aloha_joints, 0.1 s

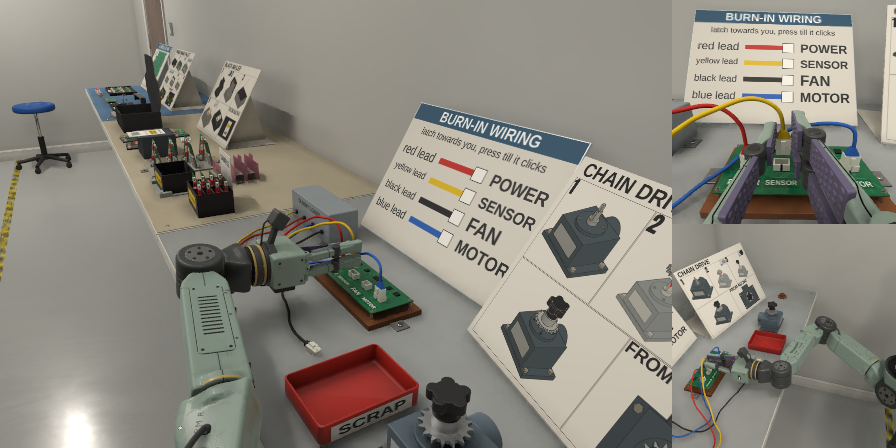R joints 28 98 -78 117 -162 82 81, 823 266 929, 98 18 -7, 18 -98 2, 15. Torso joints 420. Camera 578 -444 1296, 28 88 -39, 95 -30 0
[0.483, 1.711, -1.357, 2.050, -2.823, 1.426, 1.414, 0.13, 0.420]

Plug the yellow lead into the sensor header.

[0.485, 1.704, -1.362, 2.053, -2.833, 1.421, 1.419, 0.00, 0.420]
